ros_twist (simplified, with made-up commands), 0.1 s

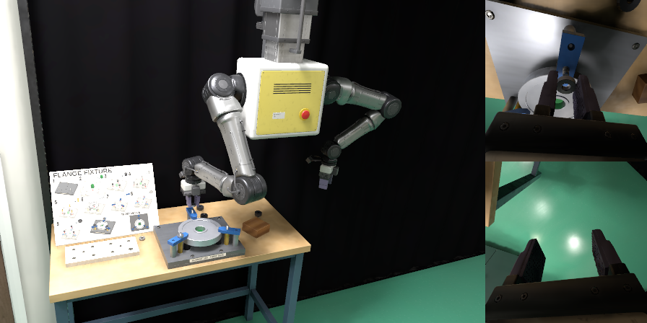R 93 -354 177, 0 0 -100, 64 -76 0, 66. L 146 288 138, 0 0 -100, 0 -100 0, 24. Base. Camera -1324 753 945, 84 -39 -37, -40 -92 7

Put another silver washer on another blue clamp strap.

right_twist: {linear: {x: 0.000, y: 0.000, z: 0.000}, angular: {x: 0.00, y: 0.00, z: 0.00}}
right_gripper: {position: 0.066}
left_twist: {linear: {x: 0.001, y: 0.008, z: -0.047}, angular: {x: 0.00, y: 0.00, z: 0.00}}
left_gripper: {position: 0.000}
cmd_vel: {linear: {x: 0.000, y: 0.000}, angular: {z: 0.00}}
